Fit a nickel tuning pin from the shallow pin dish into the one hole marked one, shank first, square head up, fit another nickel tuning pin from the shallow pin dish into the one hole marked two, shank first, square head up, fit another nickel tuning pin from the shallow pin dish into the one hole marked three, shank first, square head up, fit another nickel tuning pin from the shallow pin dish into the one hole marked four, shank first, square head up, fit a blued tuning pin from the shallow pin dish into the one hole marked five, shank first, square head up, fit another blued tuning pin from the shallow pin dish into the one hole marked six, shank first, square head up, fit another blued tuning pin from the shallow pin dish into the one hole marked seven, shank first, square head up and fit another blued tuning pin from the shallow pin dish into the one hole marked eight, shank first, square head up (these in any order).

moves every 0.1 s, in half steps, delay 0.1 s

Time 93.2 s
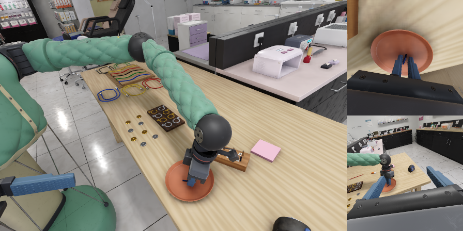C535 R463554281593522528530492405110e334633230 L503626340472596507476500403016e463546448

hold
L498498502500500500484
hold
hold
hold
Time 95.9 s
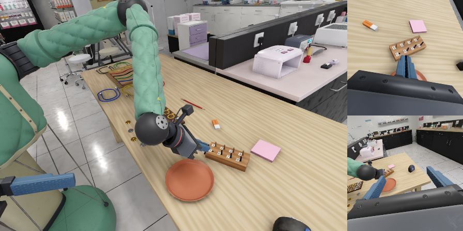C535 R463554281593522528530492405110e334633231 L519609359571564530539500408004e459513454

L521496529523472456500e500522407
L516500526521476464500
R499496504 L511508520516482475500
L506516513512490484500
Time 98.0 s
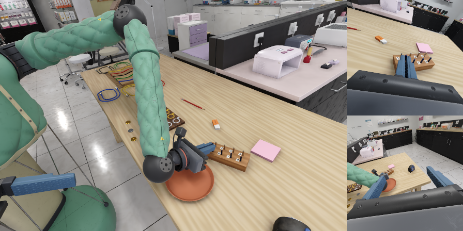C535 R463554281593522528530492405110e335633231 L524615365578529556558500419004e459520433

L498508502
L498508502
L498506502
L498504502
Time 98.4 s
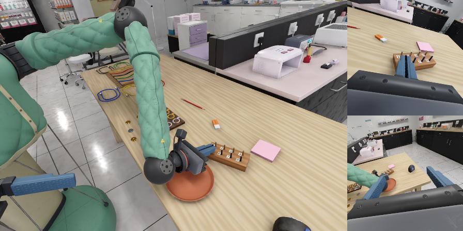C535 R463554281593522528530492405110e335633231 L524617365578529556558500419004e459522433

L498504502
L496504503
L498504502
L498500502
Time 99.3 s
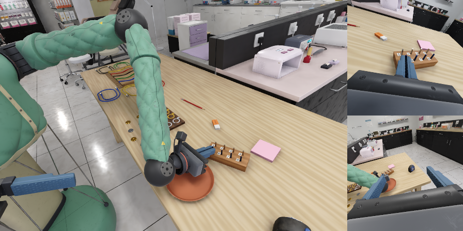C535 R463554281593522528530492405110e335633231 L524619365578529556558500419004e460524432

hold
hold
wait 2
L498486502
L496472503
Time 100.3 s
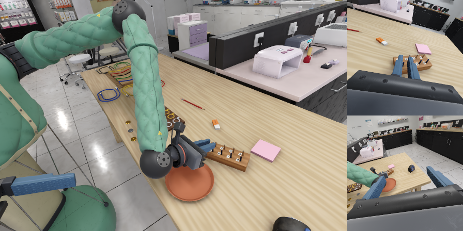C535 R463554281593522528530492405110e335633231 L522609364577533555558500419014e459517434

L453428469480500527540e494468527
L446436466479500532540
L450452467480500529540
L455470471482500525536
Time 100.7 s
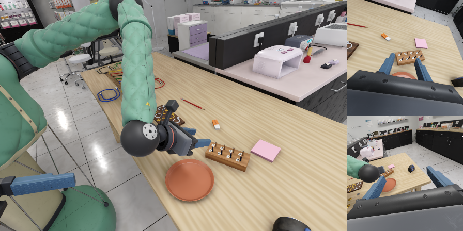C535 R463554281593522528530492405110e335633230 L513595357569555548558500418064e457508442

L468486479487500518500
L480494489492500511500
L490498498
L494498501498498502500
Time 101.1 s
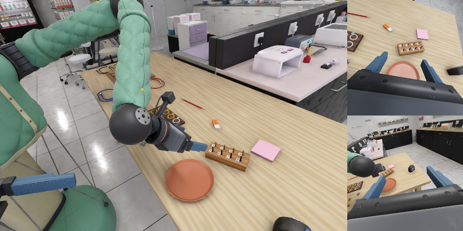C535 R463554281593522528530492405110e335633231 L507592353561566543558500418090e457508446

L498498502
hold
hold
hold
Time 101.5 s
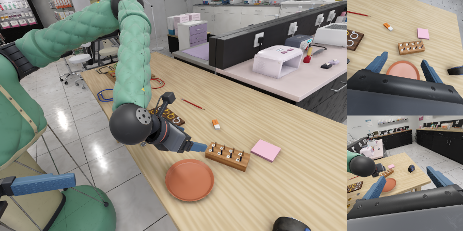C535 R463554281593522528530492405110e335633230 L507593353561567544558500419090e457508446

hold
hold
hold
hold
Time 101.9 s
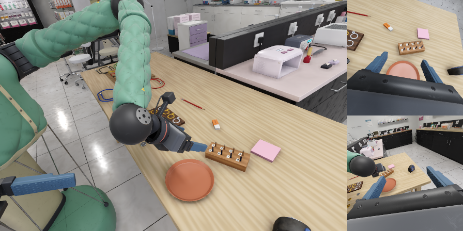C535 R463554281593522528530492405110e335633230 L507593353561566544558500419090e457508446

hold
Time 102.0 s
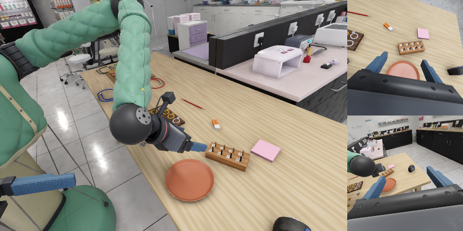C535 R463554281593522528530492405110e335633230 L507593353561566544558500419090e457508446

hold
hold
hold
hold
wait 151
done
